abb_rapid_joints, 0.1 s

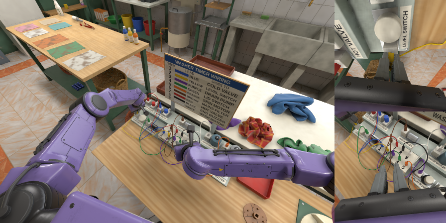R joints 84 23 73 122 7 79 63, 430 63 227, 59 36 -72, 51 -86 0, 18. L joints 85 26 36 43 96 50 -118, 655 419 70, 21 28 -94, -81 59 0, 12. Torso joints 827. Base. Camera 123 24 800, 62 21 -76, 32 -95 0
T_ROB_R: MoveAbsJ [83.7,22.9,72.8,121.8,7.0,79.2,63.2], vmax, fine, tool0;
T_ROB_R: g_MoveTo 17.7;
T_ROB_L: MoveAbsJ [85.1,25.6,36.0,43.0,96.1,50.0,-118.3], vmax, fine, tool0;
T_ROB_L: g_MoveTo 11.8;
Set_torso [827.0];
Set_base [0.0,0.0,0.0];

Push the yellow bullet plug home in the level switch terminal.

T_ROB_R: MoveAbsJ [83.7,22.7,72.9,121.3,7.3,79.1,63.0], vmax, fine, tool0;
T_ROB_L: MoveAbsJ [82.1,24.3,37.3,38.7,97.4,50.4,-120.9], vmax, fine, tool0;
T_ROB_L: g_MoveTo 0.0;
Set_base [-0.1,0.0,0.0];
